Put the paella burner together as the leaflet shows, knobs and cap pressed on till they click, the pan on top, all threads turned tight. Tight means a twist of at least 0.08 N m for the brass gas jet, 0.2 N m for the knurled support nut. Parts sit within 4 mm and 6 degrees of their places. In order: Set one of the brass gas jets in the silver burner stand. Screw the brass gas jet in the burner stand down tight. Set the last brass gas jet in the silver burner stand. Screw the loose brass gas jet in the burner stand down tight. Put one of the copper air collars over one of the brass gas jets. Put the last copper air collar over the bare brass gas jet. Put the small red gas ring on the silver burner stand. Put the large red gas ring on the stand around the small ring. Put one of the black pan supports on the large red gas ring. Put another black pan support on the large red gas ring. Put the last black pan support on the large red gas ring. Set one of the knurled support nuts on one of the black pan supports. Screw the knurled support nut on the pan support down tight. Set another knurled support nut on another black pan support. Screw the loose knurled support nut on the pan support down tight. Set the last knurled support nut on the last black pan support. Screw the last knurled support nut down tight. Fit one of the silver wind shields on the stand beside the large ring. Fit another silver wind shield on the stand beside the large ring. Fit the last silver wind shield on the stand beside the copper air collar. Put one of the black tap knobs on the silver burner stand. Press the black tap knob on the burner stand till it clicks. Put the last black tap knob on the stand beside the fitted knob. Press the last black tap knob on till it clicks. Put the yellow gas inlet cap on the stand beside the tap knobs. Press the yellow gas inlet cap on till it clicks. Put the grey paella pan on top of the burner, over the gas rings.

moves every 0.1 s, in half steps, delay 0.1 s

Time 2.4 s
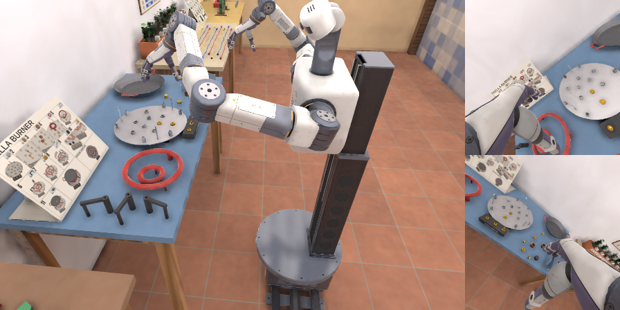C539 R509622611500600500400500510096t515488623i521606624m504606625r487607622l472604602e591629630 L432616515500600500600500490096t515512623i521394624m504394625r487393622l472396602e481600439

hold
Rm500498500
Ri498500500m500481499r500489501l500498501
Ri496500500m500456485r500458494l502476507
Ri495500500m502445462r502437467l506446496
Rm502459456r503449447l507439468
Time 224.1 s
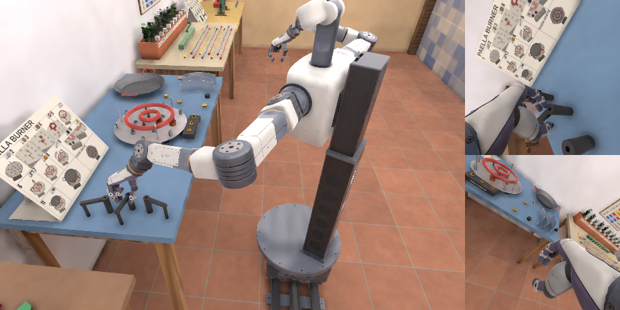C539 R557647644500600500403500524035t515522624i524571625m506571625r490540566l478540560e658620622 L407684423492595470597500475029t515475624i523431625m506431626r490460566l478461560e501615388

Lt500495500i500504500m500506499
hold
Lt500495500i500505500m500505500
Lt500496500i500505500m500504500
Lt500497500i500505500m500504500
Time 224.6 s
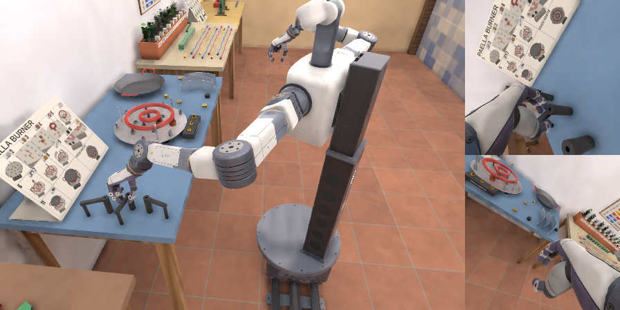C539 R557647644500600500403500524035t515522624i524571625m506571625r490540566l478540560e658620622 L407684423492595470597500475016t515469624i523438625m506438625r490460566l478461560e501615388

Lt500497500i500505500m500505500
Lt500496500i500505500m500505500
Lt500496500i500505500m500505500
Lt500498500i500505500m501500500
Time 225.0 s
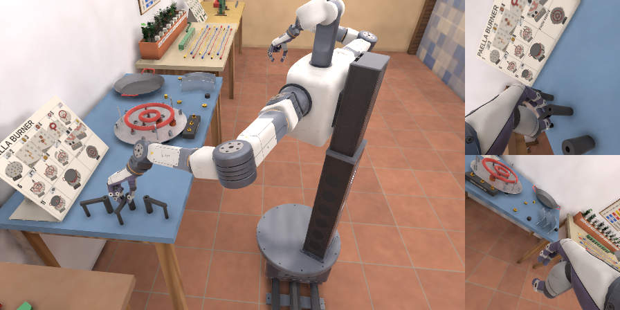C539 R557647644500600500403500524035t515522624i524571625m506571625r490540566l478540560e658620622 L407684423492595470597500475010t515467625i524443626m506443626r490460566l478461560e501615388

Lt501495499i500502499m500502499r500500499l501500499
Lt502485495i499506497m500506497r500500497l501500497
Lt503477491i498510496m499511495
Lt503477490i498511495m499511494r500500497l501500497
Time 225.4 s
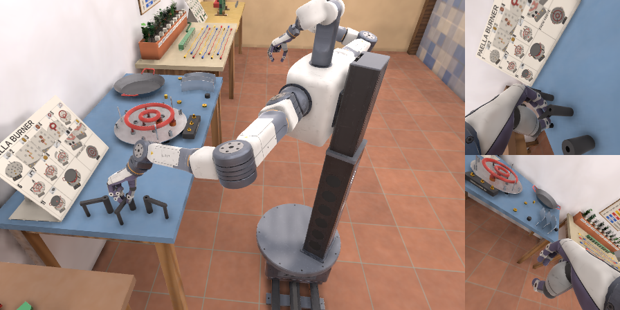C539 R557647644500600500403500524035t515522624i524571625m506571625r490540566l478540560e658620622 L407684423492595470597500475007t515465624i524443625m507443625r490460564l479461558e501615388

Lt502477491i497512495m499512494r500500497l501500497
hold
Lr500500497l500500498
Lt503477491r500500497l500500498
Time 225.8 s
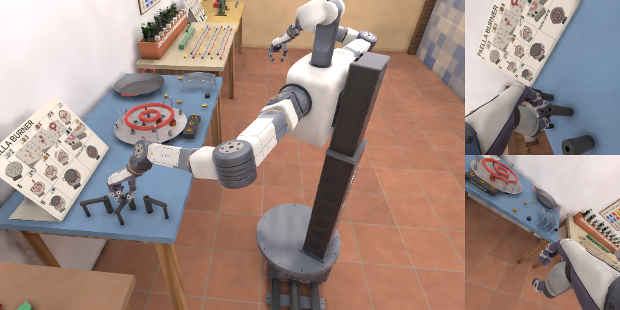C539 R557647644500600500403500524035t515522624i524571625m506571625r490540566l478540560e658620622 L407684423492595470597500475007t515465624i523443625m507443625r490460561l479461555e501615388

L502494501
L501470506r500499497l500499498
L500440513
L500418533499502502500e501508498
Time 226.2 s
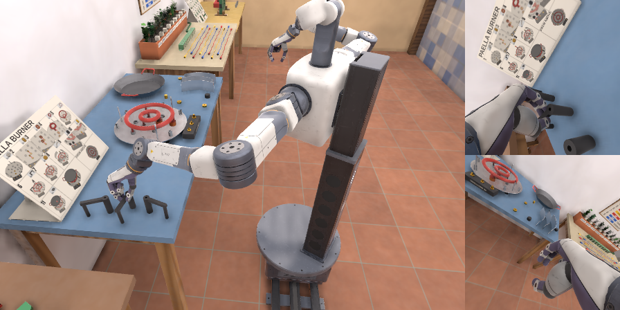C539 R557647644500600500403500524035t515522624i524571625m506571625r490540566l478540560e658620622 L407679425493595470597500475007t515465624i523443625m507443625r490459558l479460552e502614388

L502410560499504502500r500499499l500499499
L502422587500506500500
L502444602500506500500
L504464611500508500500r499499499l500499499
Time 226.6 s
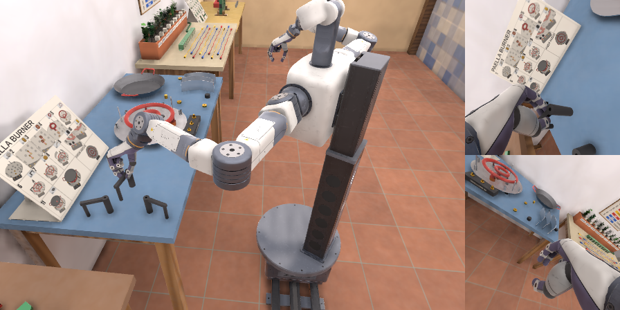C539 R557647644500600500403500524035t515522624i524571625m506571625r490540566l478540560e658620622 L408663443490595470596501471007t515465624i523443625m507443625r490458557l478459551e496618391

L504472616500508500500
L504478616500508500500
L503480618500508500500
L504482616500508500500
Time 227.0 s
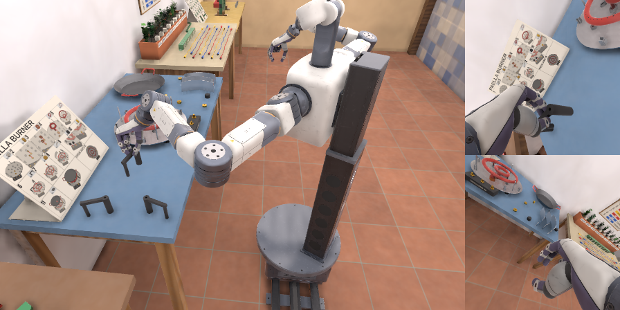C539 R557647644500600500403500524035t515522624i524571625m506571625r490540566l478540560e658620622 L409659463489595471594500466007t515465624i523443625m507443625r490458556l478458551e483624401

L503480618500508500500
L504482616500508500500e434520580
Re499506502 L504480616500506500500e437514586
L505480619500508500500e441510591
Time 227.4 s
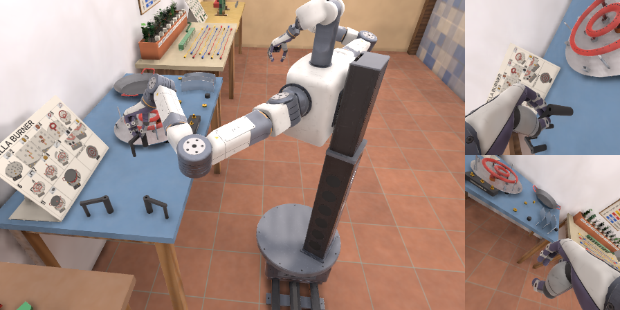C539 R557647644500600500403500524035t515522624i524571625m506571625r490540566l478540560e658620622 L410655487488595471592501462007t515465624i523443625m507443625r490458556l478458551e470629417

L504482616500508500500e448508591
L504480616502508501500e453504598
L504482616502508501500e459498600
L504480616502508501500
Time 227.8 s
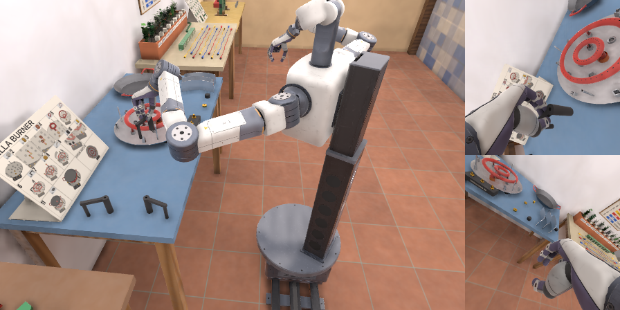C539 R557647644500600500403500524035t515522624i524571625m506571625r490540566l478540560e658621622 L411652514486595473590501456007t515465624i523443625m507443625r490458556l478458551e460630437

L503480618500508500500
L504480616500508500500
L503480618500508500500
L504480616502508501500
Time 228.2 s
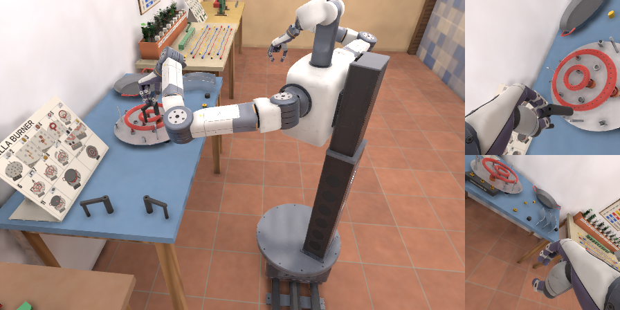C539 R557647644500600500403500524035t515522624i524571625m506571625r490540566l478540560e658621622 L412648538485595473587500451007t515465624i523443625m507443625r490458556l478458551e456628459

L504480616502508501500
L506480615502508501500e506478605
L506480615502508501500e512472602
L506482618502508501500e520472609
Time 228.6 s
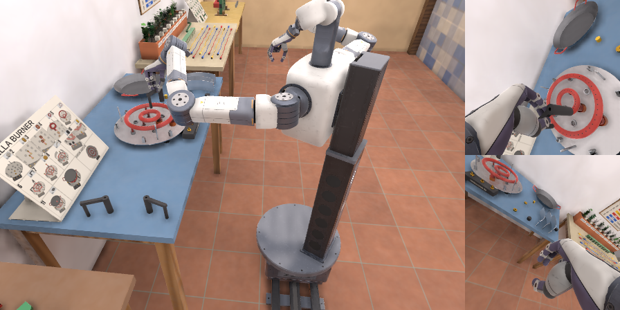C539 R557647644500600500403500524035t515522624i524571625m506571625r490540566l478540560e658621622 L413645559483595475585501447007t515465624i523443625m507443625r490458556l478458551e457624480

Re498498499 L506488618502508501500e529474610
L505510612499508502500e537484603
L504530601500506503500t502477491i499511496r500499500
L502550570502504501500
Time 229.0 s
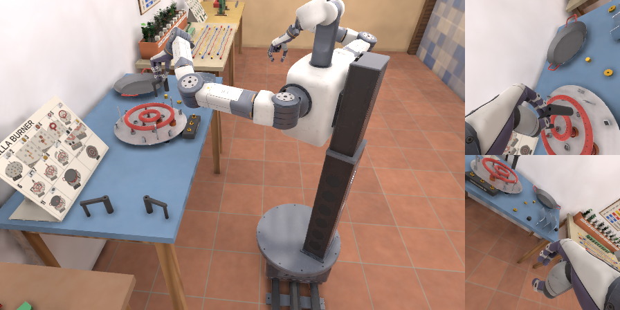C539 R557648644500600500403500524035t515522624i524571625m506571625r490540566l478540560e658621622 L415647584482595475582501443007t515465624i524443625m507443625r490457556l478458551e465621502

L501556536
L498540509
hold
R501500498 L500498500
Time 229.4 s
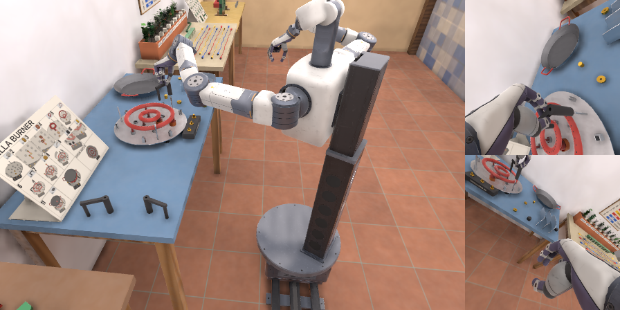C539 R557647644500600500403500524035t515522624i524571625m506571625r490540566l478540560e658621622 L415654586482595476582501442007t515465624i524443625m507443625r490457556l478458551e467624505

hold
hold
L500502500500502500500
L501506498
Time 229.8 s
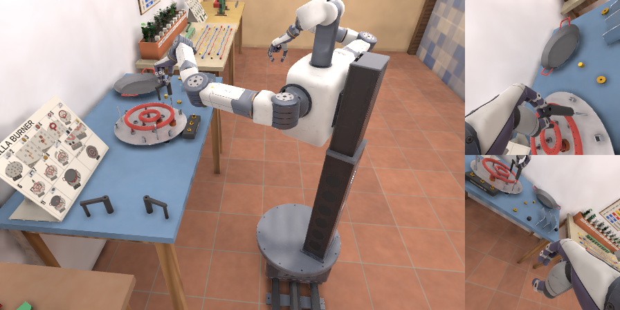C539 R557648644500600500403500524035t515522624i524571625m506571625r490540566l478540560e658621622 L415654586481595476581501442007t515465624i524443625m507443625r490457556l478458551e467624505

L501508498498502499500
L501508498
L500508500
L500508500
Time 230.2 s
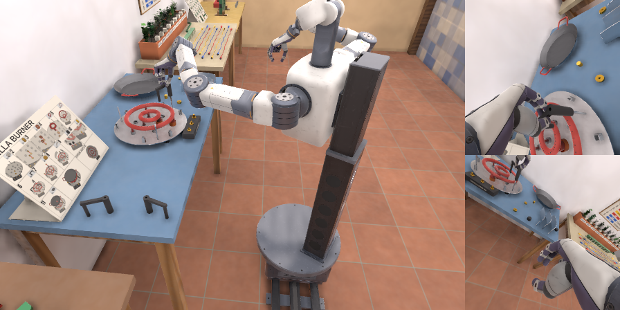C539 R557648644500600500403500524035t515522624i524571625m506571625r490540566l478540560e658621622 L415657586482595476581500441007t515465624i524443625m507443625r490457556l478458551e467625505

L501508498
L501508498
L500506500
L500506500
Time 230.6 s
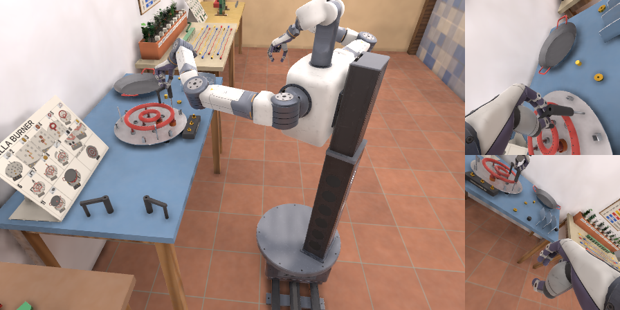C539 R557647644500600500403500524035t515522624i524571625m506571625r490540566l478540560e658621622 L415658586482595476581500441007t515465624i524443625m507443625r490457556l478458551e466627505

L502510501
L501510498
L500510500
L500510500
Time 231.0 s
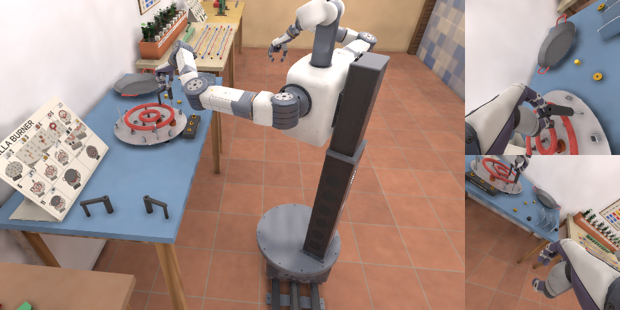C539 R557647644500600500403500524035t515522624i524571625m506571625r490540566l478540560e658621622 L415661586482595476581500441007t515465624i524443625m507443625r490457556l478458551e466628504

L502510501
L500510500
L500508500
L501510498
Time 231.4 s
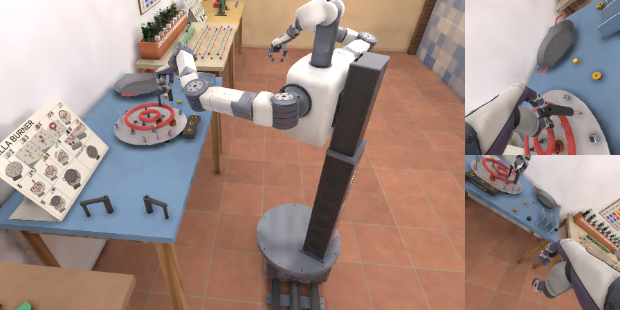C539 R557648644500600500403500524035t515522624i524571625m506571625r490540566l478540560e658621622 L415663586482595476581500441007t515465624i524443625m507443625r490457556l478458551e467629504

L501510498
L500510500
L502508501
L502510501
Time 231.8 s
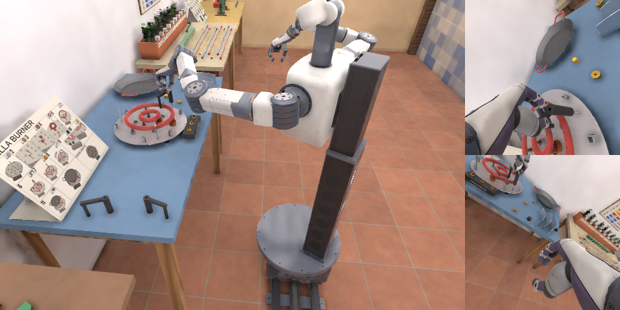C539 R557647644500600500403500524035t515522624i524571625m506571625r490540566l478540560e658621622 L415665586482595476581501441007t515465624i524443625m507443625r490457556l478458551e467630504

L501510498
L500510500
L500510500
L502510501
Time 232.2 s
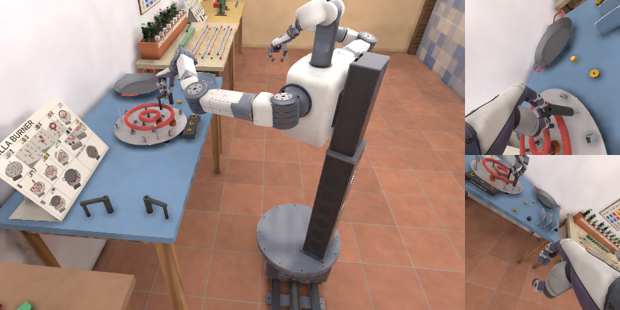C539 R557647644500600500403500524035t515522624i524571625m506571625r490540566l478540560e658621622 L415668586482595476581500441007t515465624i524443625m507443625r490457556l478458551e467632504

L500508500
L500508500
L500510500
L501510498
